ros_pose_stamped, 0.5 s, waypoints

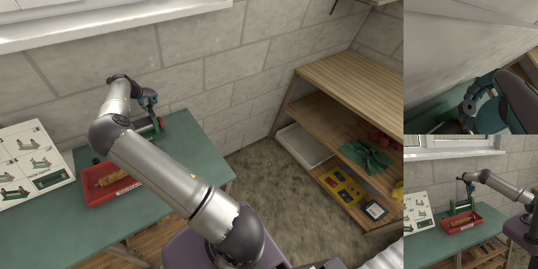R 750 13 157, 0 0 -100, 54 -84 0, 21, tips 14 28 124, 23 63 124, 6 64 124, -10 43 56, -22 42 51. Base. Camera 11 119 803, 55 -30 -78, -47 -88 0
pose: {position: {x: 0.7496, y: 0.0131, z: 0.1572}, orientation: {x: -0.960, y: -0.280, z: -0.001, w: 0.000}}
gripper: {position: 0.0206}
thumb: {thumb_x: 0.0142, thumb_y: 0.0282, thumb_z: 0.1237}
index: {index_x: 0.0231, index_y: 0.0635, index_z: 0.1243}
middle: {middle_x: 0.0061, middle_y: 0.0640, middle_z: 0.1245}
ring: {ring_x: -0.0098, ring_y: 0.0427, ring_z: 0.0557}
little: {little_x: -0.0218, little_y: 0.0420, little_z: 0.0509}
base: {forward: 0.0000, left: 0.0000, turn_left: 0.000}

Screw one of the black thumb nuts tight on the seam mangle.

pose: {position: {x: 0.7500, y: 0.0125, z: 0.1584}, orientation: {x: -0.958, y: -0.287, z: 0.000, w: -0.002}}
gripper: {position: 0.0071}
thumb: {thumb_x: 0.0146, thumb_y: 0.0318, thumb_z: 0.1227}
index: {index_x: 0.0232, index_y: 0.0620, index_z: 0.1238}
middle: {middle_x: 0.0055, middle_y: 0.0625, middle_z: 0.1241}
ring: {ring_x: -0.0099, ring_y: 0.0429, ring_z: 0.0554}
little: {little_x: -0.0212, little_y: 0.0413, little_z: 0.0519}
base: {forward: 0.0001, left: 0.0000, turn_left: 0.000}
